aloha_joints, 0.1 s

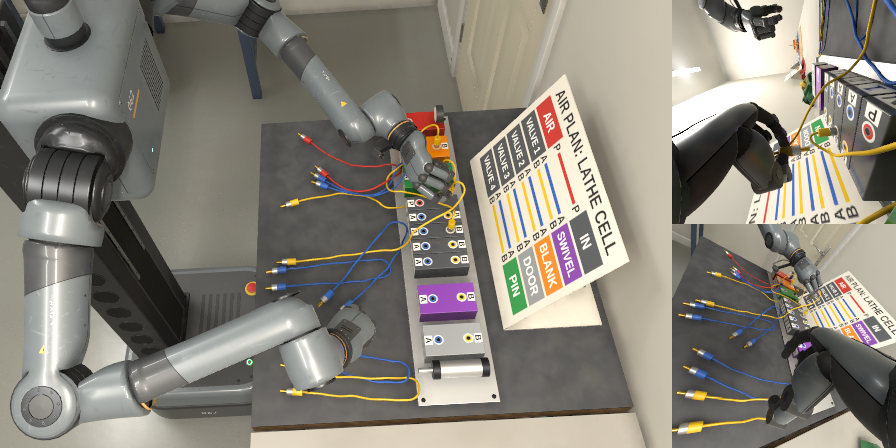R joints -15 60 7 121 84 -68 -39, 436 -348 136, -1 0 -100, 57 82 0, 39, tips 17 9 116, 27 84 117, 6 44 75, -13 40 67. L joints 41 37 -67 85 44 9 -48, 666 -34 135, 84 -35 -41, 22 92 -33, 0, tips 15 -34 108, 25 -55 110, 6 -45 63, -14 -42 57. Torso joints 721. Base. Camera 451 -737 1137, -2 54 -84, 100 -4 -5
[0.721, 0.646, -1.168, 1.489, 0.765, 0.156, -0.842, 0.00, 0.015, -0.034, 0.108, 0.025, -0.055, 0.110, 0.006, -0.045, 0.063, -0.014, -0.042, 0.057, -0.261, 1.055, 0.130, 2.110, 1.470, -1.187, -0.680, 0.40, 0.017, 0.009, 0.116, 0.027, 0.084, 0.117, 0.006, 0.044, 0.075, -0.013, 0.040, 0.067, 0.721, 0.000, 0.000, 0.000]

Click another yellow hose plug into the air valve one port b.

[0.732, 0.617, -1.206, 1.420, 0.766, 0.207, -0.841, 0.00, 0.021, -0.056, 0.095, 0.023, -0.034, 0.094, 0.006, -0.045, 0.063, -0.014, -0.043, 0.056, -0.262, 1.055, 0.131, 2.111, 1.471, -1.187, -0.679, 0.40, 0.017, 0.009, 0.116, 0.027, 0.084, 0.117, 0.006, 0.044, 0.075, -0.013, 0.040, 0.067, 0.721, 0.000, 0.000, 0.000]
